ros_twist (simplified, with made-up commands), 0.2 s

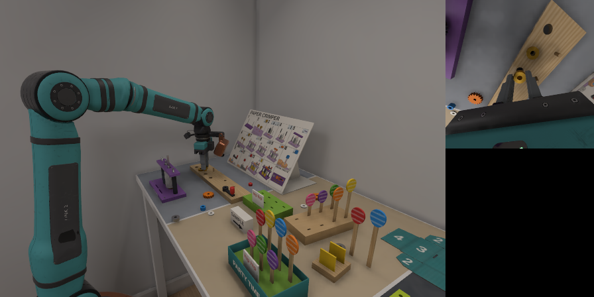R 687 49 860, 1 0 -100, 91 42 0, 25. Base. Camera -48 -721 1281, 71 63 -31, 66 -75 -4

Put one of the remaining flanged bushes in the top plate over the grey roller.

twist: {linear: {x: -0.021, y: 0.009, z: 0.158}, angular: {x: 0.00, y: 0.00, z: 0.04}}
gripper: {position: 0.017}
cmd_vel: {linear: {x: 0.000, y: 0.000}, angular: {z: 0.00}}
